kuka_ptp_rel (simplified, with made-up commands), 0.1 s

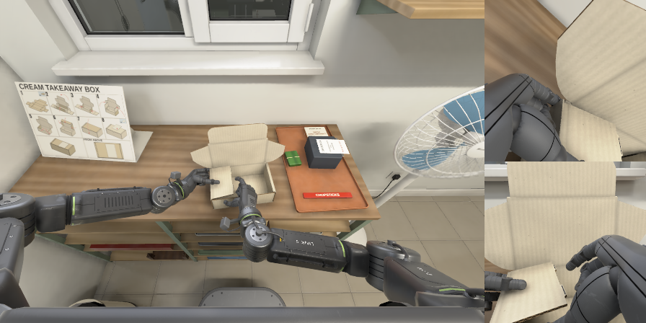R joints 26 27 -81 115 -43 -71 129, 435 34 864, 55 57 -61, 83 -41 36, 48, tips 13 -2 104, 12 81 105, 5 36 62, -8 34 55, -18 33 50. L joints 57 51 -104 100 128 22 42, 512 101 838, 23 -95 -22, -87 -30 38, 53, tips 12 6 104, 13 -84 106, 5 -37 62, -8 -34 55, -18 -33 50. Torso joints 740. Base. Head 0 52. Camera 128 1 1404, 62 0 -78, 0 -100 0

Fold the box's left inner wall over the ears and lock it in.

R: PTP_REL {A1 -1.72, A2 -1.61, A3 1.51, A4 -2.31, A5 -3.03, A6 0.69, A7 0.52}
R: GRIP(48.3)
L: PTP_REL {A1 -0.05, A2 -0.02, A3 0.03, A4 -0.04, A5 -0.06, A6 0.00, A7 0.03}
L: GRIP(38.4)
